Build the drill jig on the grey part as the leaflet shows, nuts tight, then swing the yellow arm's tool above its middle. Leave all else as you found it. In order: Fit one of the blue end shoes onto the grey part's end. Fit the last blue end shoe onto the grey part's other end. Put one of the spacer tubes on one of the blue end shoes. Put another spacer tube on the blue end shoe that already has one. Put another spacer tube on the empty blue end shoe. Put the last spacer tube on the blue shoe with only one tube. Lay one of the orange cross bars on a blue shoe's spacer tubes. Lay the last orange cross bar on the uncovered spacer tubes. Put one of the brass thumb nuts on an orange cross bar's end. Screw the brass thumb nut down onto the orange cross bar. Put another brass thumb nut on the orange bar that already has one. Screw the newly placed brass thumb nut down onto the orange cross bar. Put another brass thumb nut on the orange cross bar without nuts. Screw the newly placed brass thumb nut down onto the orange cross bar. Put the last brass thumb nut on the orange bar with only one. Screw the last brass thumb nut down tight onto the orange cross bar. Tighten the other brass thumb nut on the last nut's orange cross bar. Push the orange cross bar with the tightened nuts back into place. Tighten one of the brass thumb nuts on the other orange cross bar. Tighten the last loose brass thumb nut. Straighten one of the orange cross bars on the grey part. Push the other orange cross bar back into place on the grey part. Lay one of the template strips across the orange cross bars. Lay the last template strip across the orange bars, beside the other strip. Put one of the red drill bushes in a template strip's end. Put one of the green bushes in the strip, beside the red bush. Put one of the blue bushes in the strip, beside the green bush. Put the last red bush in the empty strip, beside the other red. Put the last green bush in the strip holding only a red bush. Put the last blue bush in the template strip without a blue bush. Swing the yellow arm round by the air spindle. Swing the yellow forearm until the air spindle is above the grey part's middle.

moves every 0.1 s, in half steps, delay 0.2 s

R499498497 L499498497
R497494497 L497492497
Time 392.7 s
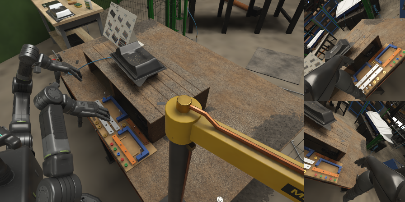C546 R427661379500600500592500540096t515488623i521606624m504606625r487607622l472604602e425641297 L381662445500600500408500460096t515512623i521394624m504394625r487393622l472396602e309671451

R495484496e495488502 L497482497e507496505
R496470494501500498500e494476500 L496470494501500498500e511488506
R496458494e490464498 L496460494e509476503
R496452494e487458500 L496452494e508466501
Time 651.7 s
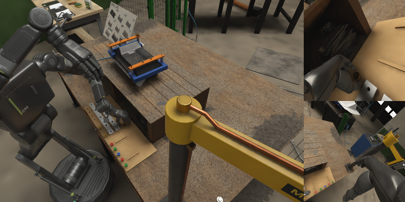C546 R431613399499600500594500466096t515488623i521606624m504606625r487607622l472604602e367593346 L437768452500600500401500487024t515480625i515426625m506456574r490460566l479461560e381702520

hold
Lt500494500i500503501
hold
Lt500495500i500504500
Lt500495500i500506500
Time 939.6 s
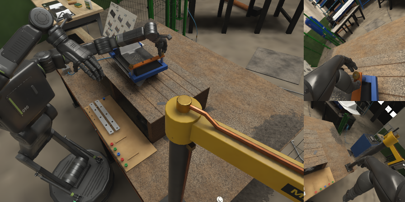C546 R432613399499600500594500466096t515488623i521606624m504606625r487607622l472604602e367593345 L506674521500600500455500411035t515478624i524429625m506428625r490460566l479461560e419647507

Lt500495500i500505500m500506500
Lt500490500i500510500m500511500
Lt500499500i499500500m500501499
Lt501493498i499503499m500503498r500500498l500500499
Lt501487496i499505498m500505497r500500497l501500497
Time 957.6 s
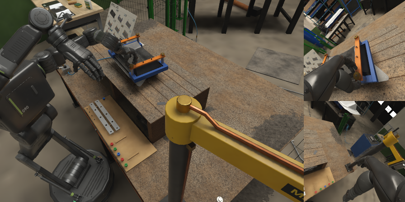C546 R432613399499600500594500466096t515488623i521606624m504606625r487607622l472604602e367593346 L459673493500600500437500422035t515478625i524428625m506428625r490460566l478461559e397645534

hold
Lt500496500i500503500m500502501
Lt500491500i500508500m500508501
Lt500494500i500506500m500506500
Lt500493498m500503498
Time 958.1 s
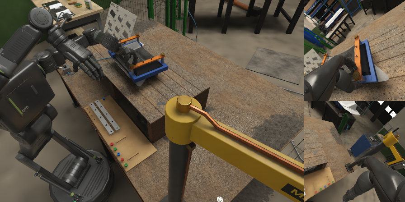C546 R431613399499600500594500466096t515488623i521606624m504606625r487607622l472604602e367593346 L459674493500600500437500422032t515476625i524430625m506429626r490460566l478461559e397645534

Lt501487496i499504498m500504497r500499498l501499498
Lt501481494i499508497m500507497r500500497l501499497
Lr500500497
L500496500t502482494r500500497l501500498
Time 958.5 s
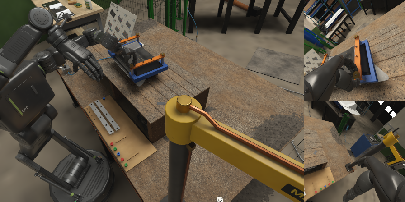C546 R431613399499600500594500466096t515488623i521606624m504606625r487607622l472604602e367593346 L458674493500600500437500422020t515471624i523435625m506435624r490460564l479461558e397645534

Li499507498m499506498r500500497l501500498
Ll500500498
Lr500499497l500500498
hold
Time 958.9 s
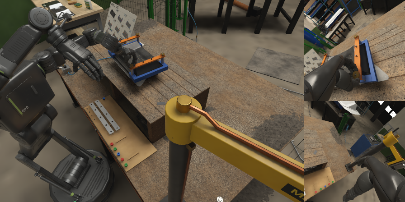C546 R431613399499600500594500466096t515488623i521606624m504606625r487607622l472604602e367593346 L458674493499600500437500422019t515470624i524436624m506436624r490460560l479460555e397645534

L500496500500508500500t503482494r500499497l500499498
L500496500501522498500
L500496500501532498500
L500496500500536500500r500499499l500499499
L500496500500536500500
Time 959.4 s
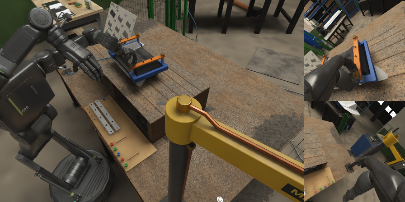C546 R431613399499600500594500466096t515488623i521606624m504606625r487607622l472604602e367593346 L458674493500600500430500429019t516470624i524436624m506437624r490459557l478459552e395645536

L500496500498536499500
L501496498499538497500
L501496498501538498500t500482494i499508498r499499499l500500499
L501496498500538500500
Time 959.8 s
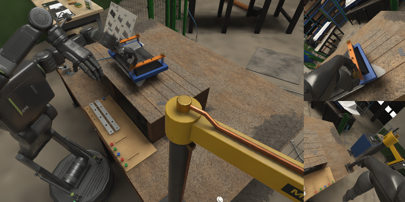C546 R431613399500600500594500466096t515488623i521606624m504606625r487607622l472604602e367593346 L458674493499600500415499448019t517470624i524436624m506437624r490458556l478458552e389646540

L500496500500536500500
L498496499498536499500
L498496499499538497500
L501496498500538500500
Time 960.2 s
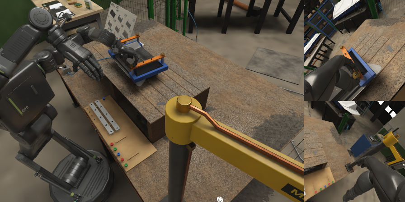C546 R431613399500600500594500466096t515488623i521606624m504606625r487607622l472604602e367593346 L459674493499600500404500471019t516470624i524436625m506437624r489457556l478458551e384645543

L499496497500536500500
L499496497500536500500t499482494
L499496497498536499500
L499496497498536499500
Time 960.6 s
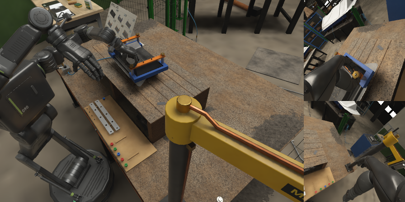C546 R431613399499600500594500466096t515488623i521606624m504606625r487607622l472604602e367593346 L459674493500600500400500497019t516469624i524435625m506437624r489457556l478458551e379645545

L498496499500536500500
L499496497501538498500
L499496497500536500500
L498496499500536500500
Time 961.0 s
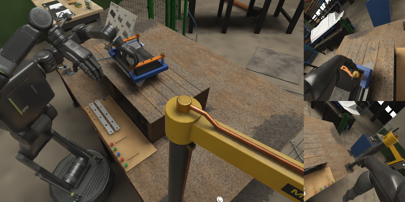C546 R431613399500600500594500466096t515488623i521606624m504606625r487607622l472604602e367593346 L459674493500600500403499523019t515469624i524435625m506437624r489457556l478458551e376645546

L498496499500536500500
L499496497498536499500
L499496497500536500500
L497496497500538500500
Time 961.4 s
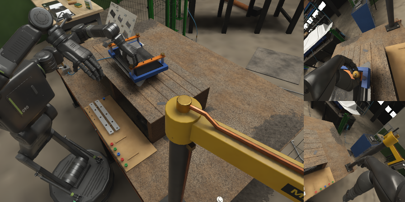C546 R431613399499600500594500466096t515488623i521606624m504606625r487607622l472604602e367593346 L459674493500600500412500547019t515469624i524435625m506436624r489457556l478458551e376645547

L497496497500538500500
L497496497500536500500
L497496497500536500500
L497496497500530500500
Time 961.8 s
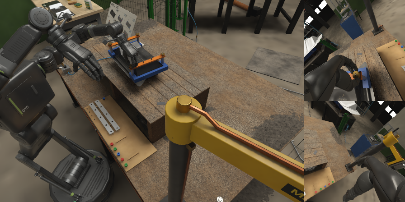C546 R431613399499600500594500466096t515488623i521606624m504606625r487607622l472604602e367593345 L459674493500600500427500568019t515469623i524435625m506436624r489457556l478458551e377645546

hold
hold
hold
Lt500491498i499504499m500503499
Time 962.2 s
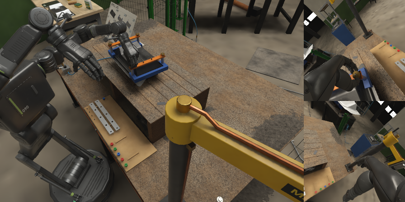C546 R431613399499600500594500466096t515488623i521606624m504606625r487607622l472604602e367593345 L459674493500600500438500579019t515469623i524435625m506436624r489457556l478458551e379645545

Lt501500500i500501500m500501500
Lt500501500i500499500m500499500
Lt500501500i500498500m500498500
Lt500501500i500497500m500498500
Lt500502500i500497500m500497500
Lt500506500i500496500m500495500r500501504l501501503
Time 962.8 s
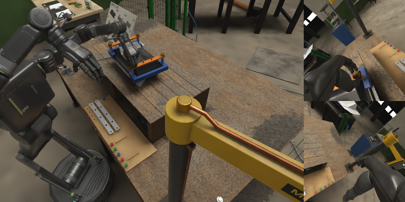C546 R431613399499600500594500466096t515488623i521606624m504606625r487607622l472604602e367593345 L459674492500600500438500579024t515472624i524433625m506434624r489457556l478458551e379645545

hold
Li500498500m501497501r500502507l501502506
Li500499500
Lr500499503l500500503
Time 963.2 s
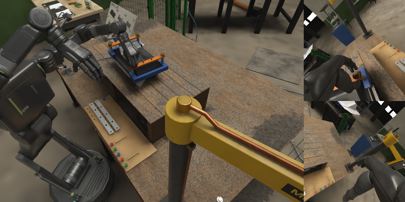C546 R431613399499600500594500466096t515488623i521606624m504606625r487607622l472604602e367593346 L459673492500600500438500579034t515478624i524429625m506429625r490459560l478460555e379645545

Lr500500502l500500502
Lr500500502
Lr500501502
L498494499l501500501
L496490500
L496486500500492500500
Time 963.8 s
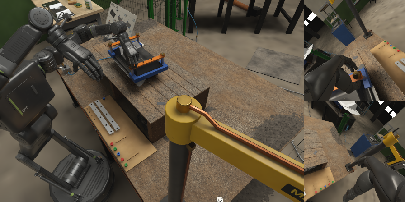C546 R431613399499600500594500466096t515488623i521606624m504606625r487607622l472604602e367593346 L459674492500600500438500579035t515478624i524429625m507428625r490460565l478461559e379645545

L496486500500480500500
L498490499500468500500
L498494499500464500500
L499498497500464500500
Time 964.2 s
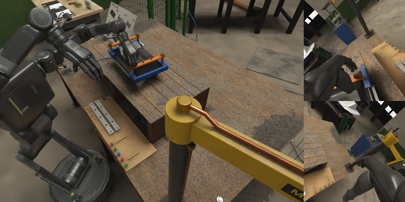C546 R431613399499600500594500466096t515488623i521606624m504606625r487607622l472604602e367593346 L458671493500600500432500573035t515478624i524429625m507428625r490460566l479461559e378645546

L499498497500464500500
L499498497500462500500
L499496497501464498500
L497496497503464499500
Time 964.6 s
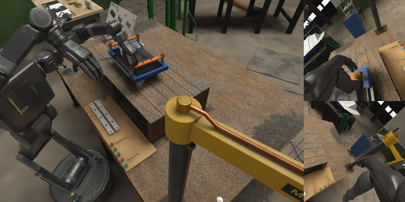C546 R431613399499600500594500466096t515488623i521606624m504606625r487607622l472604602e367593346 L458671493500600499415500553035t515478624i524429625m507428625r490460566l479461559e376645547

L497496497502464501500
L499498497500464500500
L499498497500464500500
L499498497500464500500
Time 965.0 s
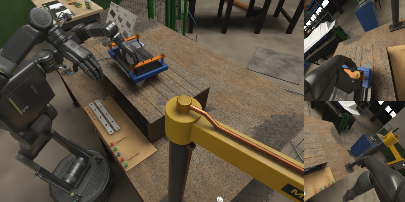C546 R431613399499600500594500466096t515488623i521606624m504606625r487607622l472604602e367593346 L458671493500600500404500529035t515478624i524429625m507428625r490460566l479461559e376645546

L499498497500464500500
L498498499500464500500
L497498497502464501500
L499498497502464501500
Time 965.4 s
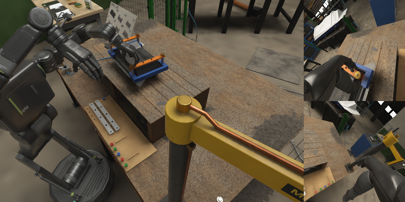C546 R431613399499600500594500466096t515488623i521606624m504606625r487607622l472604602e367593346 L459671493500600499400500504035t515478624i524429625m507428625r490460566l479461559e379645545

L499498497500464500500
L498498499500464500500e521496489
L497498497500464500500
L499498497502464501500
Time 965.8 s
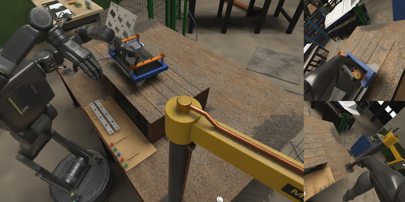C546 R431613399499600500594500466096t515488623i521606624m504606625r487607622l472604602e367593346 L459671493500600499402500478035t515478624i524429625m507428625r490460566l479461559e384646543

L499498497502464501500
Re500500506 L499496497500464500500e525496484
L498496499500464500500
L498496499500464500500
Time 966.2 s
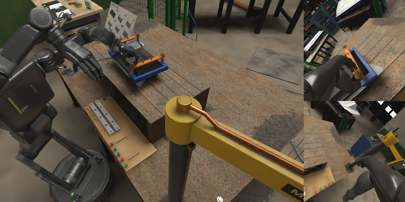C546 R431613399499600500594500466096t515488623i521606624m504606625r487607622l472604602e367593345 L459671493500600500411500454035t515478624i524429625m507428625r490460566l479461559e389645540

L496498499502464501500
L497498497502464501500
L499498497502464501500
L499498497500472500500
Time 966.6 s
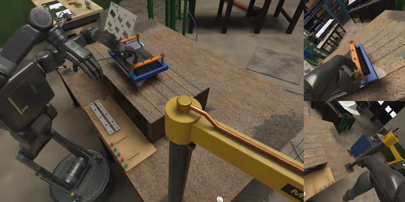C546 R431613399499600500594500466096t515488623i521606624m504606625r487607622l472604602e367593345 L459671493500600500426500433035t515478624i524429625m507428625r490460566l479461559e395645536

L498498499500486500500
hold
hold
hold
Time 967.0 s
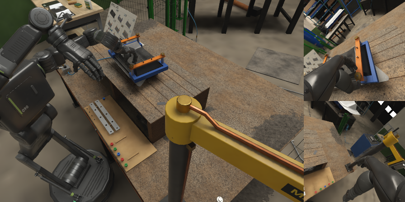C546 R432613399499600500594500466096t515488623i521606624m504606625r487607622l472604602e367593345 L459671493500600500437500422035t515478624i524429625m507428625r490460566l479461559e398645534

L498502495
L498506493
L498510495
L497508497
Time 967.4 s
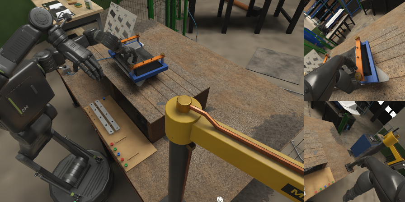C546 R431613399499600500594500466096t515488623i521606624m504606625r487607622l472604602e367593345 L459672492500600500437500422035t515478624i524429625m507428625r490460566l479461559e398646533

L496504499
hold
hold
hold
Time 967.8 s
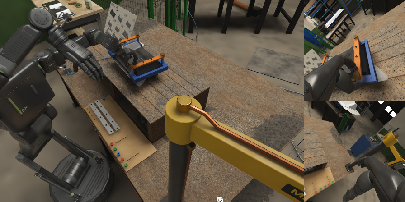C546 R432613399499600500594500466096t515488623i521606624m504606625r487607622l472604602e367593345 L459674492500600500437500422035t515478624i524429625m507428625r490460566l479461559e398646534

Lt500495500i500505500m500506500
Lt500489500i500510500m500511500
Lt500497500i500501500m500501500
Lt501491498i499503499m499504498r500500498l500500499
Lt502485496i499506498m499507497r500500497l500500497
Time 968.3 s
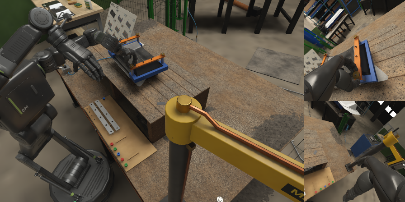C546 R431613399499600500594500466096t515488623i521606624m504606625r487607622l472604602e367593345 L459674492500600500437500422023t515472624i524435625m507435626r490460566l479461559e398646534

Lt502481494i499509498m500509497
Lt501486496i499506499m500506498r500500497l501499497
Lt501488497i499504499r500500497
Ll501499498
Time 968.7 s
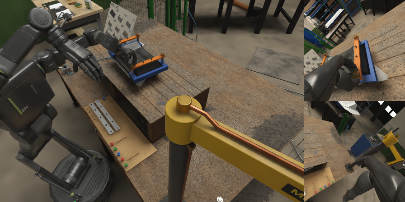C546 R431613399499600500594500466096t515488623i521606624m504606625r487607622l472604602e367593345 L459674492500600500437500422019t515470624i523436625m506436625r490460562l479460556e398646534

Lr500499497l500500498
Ll500500498
hold
Lr500499498l500499498
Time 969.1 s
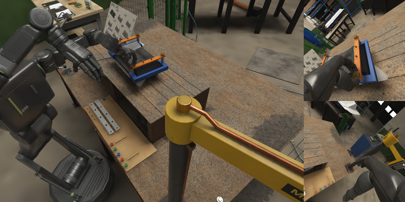C546 R431613399499600500594500466096t515488623i521606624m504606625r487607622l472604602e367593346 L459674492500600500437500422020t515470624i523436625m506436625r490459559l479460553e398646534

L498498499500502500500
L498498499500514500500
L496496499500528500500t500488496r500499498l500499499
L496496499500534500500t500486496i500505499
L498498499500536500500t500488497i500505499
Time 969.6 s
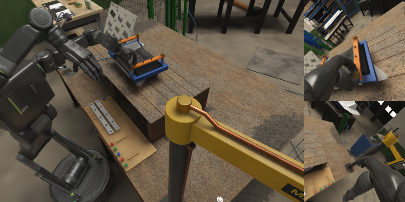C546 R431613399499600500594500466096t515488623i521606624m504606625r487607622l472604602e367593346 L459674492500600500430500428020t516470624i523436625m506436625r490458557l478458551e396646535

L499498497501538498500t500487496
L499496497501538498500t499488497
L498496499500536500500
L498498499500536500500
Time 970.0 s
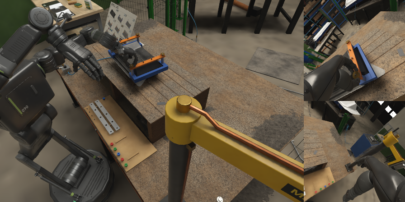C546 R431613399499600500594500466096t515488623i521606624m504606625r487607622l472604602e367593345 L459674492500600501414500449019t515470624i524436625m506436625r490457556l478458551e390646539

L499498497498536499500i499504499m500505498
L497496497498536499500
L499496497500536500500
L498498499500536500500t501488496
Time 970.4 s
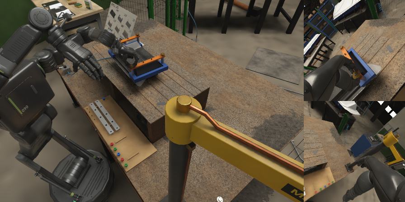C546 R431613399499600500594500466096t515488623i521606624m504606625r487607622l472604602e367593345 L459674492500600500404500472019t515470624i523436625m506436625r490457556l478458551e384645543

L498498499500536500500
L498496499500536500500
L499496497500536500500t500488497
L499498497498536499500
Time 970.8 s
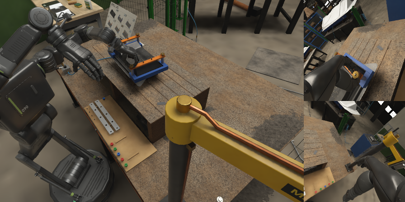C546 R431613399499600500594500466096t515488623i521606624m504606625r487607622l472604602e367593345 L459674492500600501400500497019t515470624i523436625m506436625r490457556l478458551e380645545

L497498497498536499500
L496496499500536500500
L497496497500536500500
L499498497500536500500
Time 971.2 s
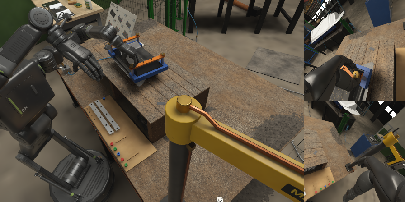C546 R431613399499600500594500466096t515488623i521606624m504606625r487607622l472604602e367593345 L459674492500600500403500523019t515470624i523436625m506435625r490457556l478458551e377645546

L499498497500536500500
L497496497500538500500
L497496497500536500500
L497498497500536500500
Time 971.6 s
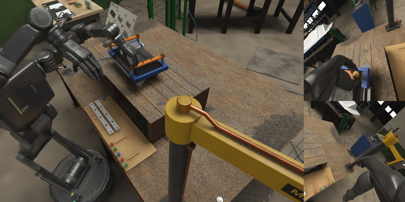C546 R431613399500600500594500466096t515488623i521606624m504606625r487607622l472604602e367593345 L459674492500600500412500547019t515470624i523436625m506435625r490457556l478458551e376645547

L499498497498536499500
L499496497498536499500
L496496499500538500500
L497498497500536500500
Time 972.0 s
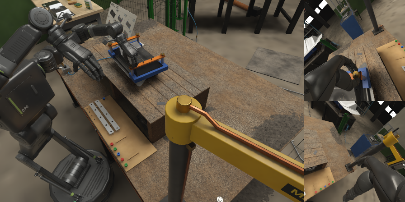C546 R431613399500600500594500466096t515488623i521606624m504606625r487607622l472604602e367593345 L459674492500600500426500567019t515470624i523436625m506435625r490457556l478458551e377645546

L497498497500522500500
hold
hold
Lt499492498i500504499m500505499
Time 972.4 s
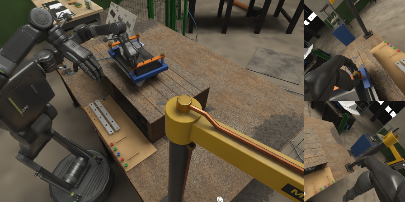C546 R431613399499600500594500466096t515488623i521606624m504606625r487607622l472604602e367593345 L459674492500600500438500579019t515470624i523436625m506435625r490457556l478458551e379645545

Lt500497500i500501500m500502500
Lt500501500i500499500m500499500
Lt500501500i500498500
Lt500501500i500498500m500498500
Lt500502500i500497500m500498500
Lt500506500i500495500m500494500r500501502l500501501
L498496499m500496500r500503503
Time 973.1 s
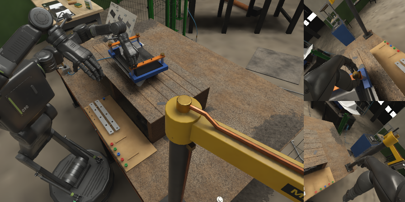C546 R431613399499600500594500466096t515488623i521606624m504606625r487607622l472604602e367593345 L458674492500600500438500579025t515472624i524433625m506433625r490457556l478458551e379645545

Lm500497500r500501505l501502505
Li500499500r500501504l501501503
Ll501501506
Lr500499504
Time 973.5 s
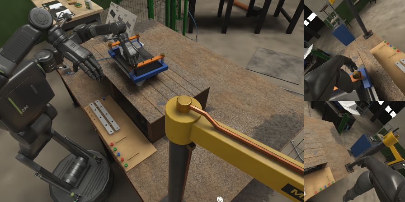C546 R431613399499600500594500466096t515488623i521606624m504606625r487607622l472604602e367593345 L458674492500600500438500579034t515477624i524429625m506428625r490459561l478460555e379645545

Lr500499504l500501504
hold
Lr500500502
L498492499r500501501
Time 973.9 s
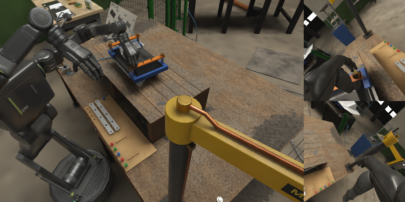C546 R431613399499600500594500466096t515488623i521606624m504606625r487607622l472604602e367593345 L458674492500600500438500579034t515478624i524428625m506428625r490459565l478461560e379645545

L497488501500498500500
L498486499500486500500
L496488499500474500500
L497492497501466498500
L496494499503464499500
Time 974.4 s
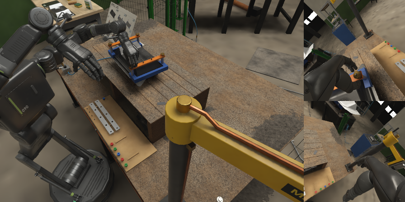C546 R431613399499600500594500466096t515488623i521606624m504606625r487607622l472604602e367593345 L458672492500600500434500575034t515478624i524428625m506428625r490460566l478461560e378645546

L499498497500464500500
L499498497500464500500
L499498497500462500500
L499496497500462500500
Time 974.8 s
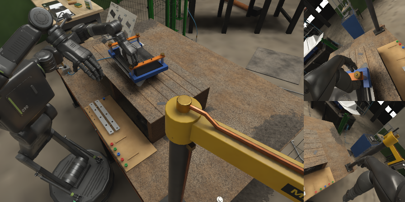C546 R431613399499600500594500466096t515488623i521606624m504606625r487607622l472604602e367593345 L458671492500600500417500556034t515478624i524428625m506428625r490460566l478461560e376644547

L499498497500464500500
L499498497500464500500
L498498499502464501500
L499496497500464500500
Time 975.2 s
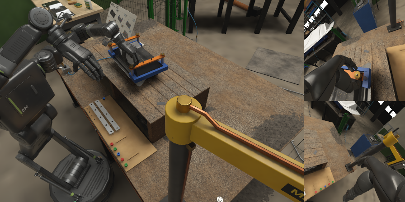C546 R431613399499600500594500466096t515488623i521606624m504606625r487607622l472604602e367593345 L458671492500600500405500533034t515478624i524428625m506428625r490460566l478461560e376644546

L499496497501464498500
L497498497501464498500
L497498497502464501500
L499498497502464501500
